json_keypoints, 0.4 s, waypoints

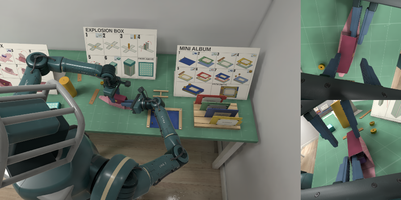R 464 37 49, -15 92 -36, 97 8 -21, 8. L 464 86 85, -1 1 -100, -100 -9 1, 48. Base. Camera -4 -377 1056, 46 24 -85, 43 -90 -3
{"right": {"points": [482.6, -73.5, 92.4, 450.6, 35.8, 52.2, 477.7, 38.0, 46.4]}, "left": {"points": [465.3, 84.7, 205.1, 430.3, 83.0, 85.4, 498.0, 89.0, 84.8]}, "base": [0.0, 0.0, 0.000]}

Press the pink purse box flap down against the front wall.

{"right": {"points": [482.5, -73.5, 91.8, 454.3, 36.2, 50.7, 473.8, 37.8, 46.6]}, "left": {"points": [464.4, 85.0, 202.9, 429.4, 83.3, 83.2, 497.1, 89.3, 82.7]}, "base": [0.1, -0.1, 0.000]}
